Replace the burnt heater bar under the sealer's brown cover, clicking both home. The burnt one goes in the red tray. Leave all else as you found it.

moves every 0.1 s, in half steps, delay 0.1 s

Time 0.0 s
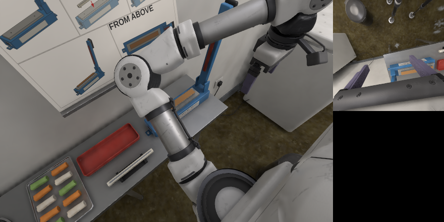C558 R559589332501600500423501436110e476566316

hold
B500497500
B500489500
B500479500
B500473500
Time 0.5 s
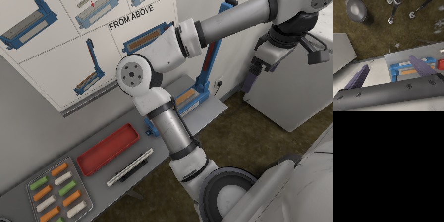C558 R561589333501600500423501436110e477566317

B500474500
B500481500
hold
hold
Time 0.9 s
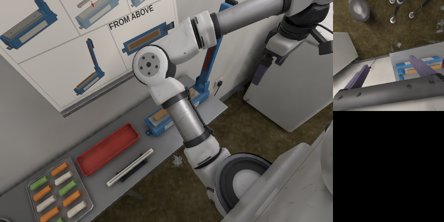C558 R569589340501600500423501436110e485566324

hold
hold
hold
hold
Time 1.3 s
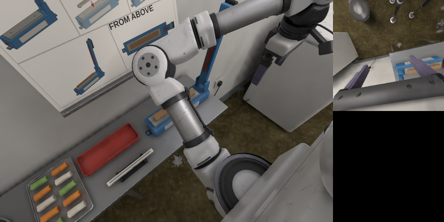C558 R568589340501600500423501436110e485566324

hold
R484500495500484500460
R465502488500468500460
R449502484500462500460
R441504482500462500500
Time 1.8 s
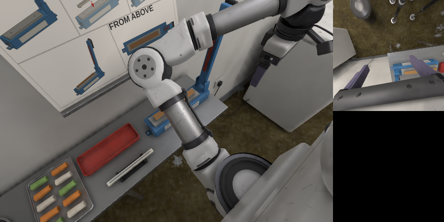C558 R565590338501600500431501428110e482566320

R430510481500462500500
R424514481500462500460
R420520482498462500470
R423528486498462500500
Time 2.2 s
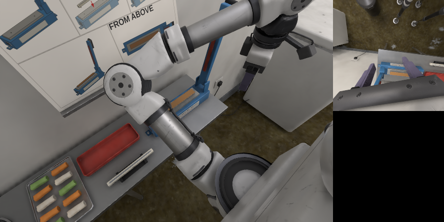C558 R550591335501600501454501411070e469567309

R427538491500462502500
R432548497500462502500
R442556504500462500500
R451564512500462500500
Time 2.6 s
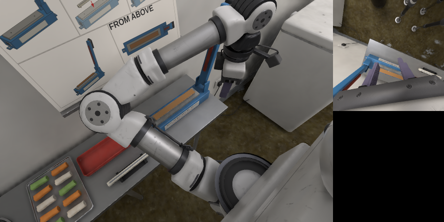C558 R534599333500600501481501402050e457573295

R457568519498462502500
R462570525500462500500
R462568529500462500500
R458562531500462500500
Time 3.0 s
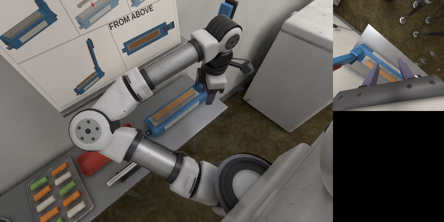C558 R525614337500600500509500400050e452579288

R458550533500462500500
R460540533500462500500
R462528531500462502500
R468520526502462502500
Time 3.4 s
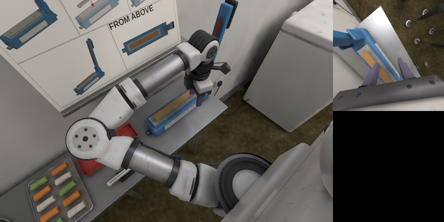C558 R516625344501600499537499407050e449583284

R476512522502462500500
R481508515500464500500
R489504509500476500500
hold
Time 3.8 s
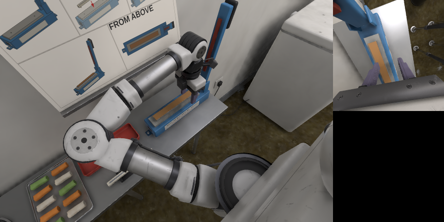C558 R510629348500600500561500421050e449582282

hold
hold
R493504509
R483510517
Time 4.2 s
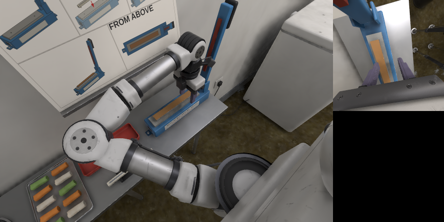C558 R509629349500600500564500424050e449582282

R480522522
R480532522
R487536513
R494534506
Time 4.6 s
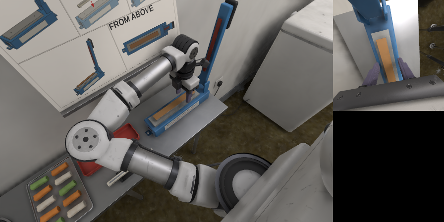C558 R505634353500600500564500423050e448584283

R498526500
R500518500
R500508500
hold
